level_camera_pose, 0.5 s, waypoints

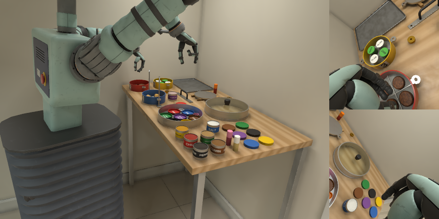R 103 198 990, 7 98 -20, 94 1 35, 28, tips 12 11 105, 12 67 105, 6 36 62. L -158 367 1516, -26 94 -22, -72 -34 -61, 11, tips 13 -27 104, 20 -51 106, 5 -51 105. Base. Camera 503, 1 38 92, 100 -3 0
R526549498507598480594501535028t500500500i500500500m500500500 L460592629474594478428466439011t500500500i500500500m500500500 B500500500

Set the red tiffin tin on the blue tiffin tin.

R526549498507598480594500535028t500499500i500499500 L460592629474594478428466439012i499500500m500499500 B609490523
